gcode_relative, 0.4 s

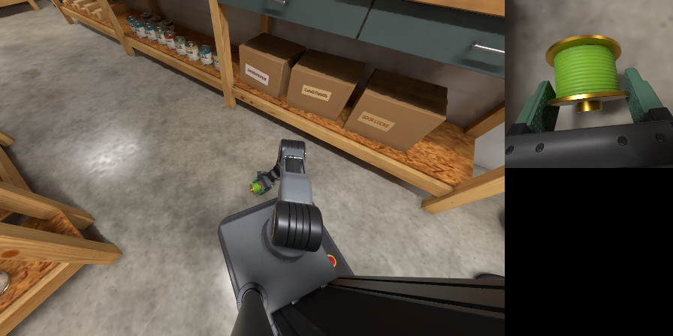R 415 -64 63, -4 78 -63, 100 5 0, 77. Base. Head -22 58. Camera 4 141 1029, 49 -20 -85, -37 -93 0

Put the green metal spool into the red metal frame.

G91 G1 X3.6 Y6.1 Z67.3 A-5.7 B-1.6 C0.4 S67.3
